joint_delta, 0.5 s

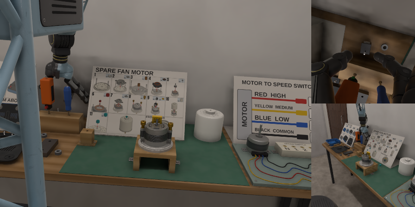R joints 4 78 31 76 -50 29 120, 835 237 899, 13 16 -98, 27 -95 -12, 47, tips 0 -36 176, 30 123 158, 0 34 178, -30 124 157. Torso joints 796. Base. Camera -286 -278 1285, 95 6 -32, 9 -99 6

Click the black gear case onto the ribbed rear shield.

R496520504474508523485501t500499500i500502499m500501500r500500500
